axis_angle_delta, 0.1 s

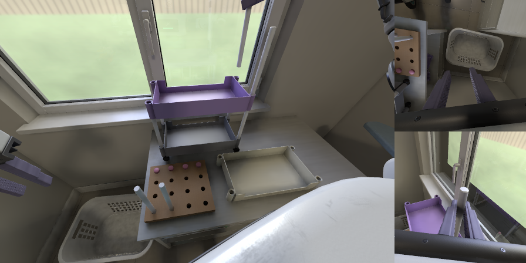R 602 -421 1375, 72 57 -39, 62 -79 0, 15. L 452 280 1044, 9 -2 -100, -1 100 -2, 44. Base. Head -25 44. Camera 144 -35 1372, 65 -31 -69, -42 -91 0

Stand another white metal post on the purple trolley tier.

right position: 3.8 -3.8 -0.1; rotation: 0.06 -0.20 -0.98 6.6; gripper: 0.0
left position: 0.0 0.0 0.0
base: 0.0 0.0 0.0
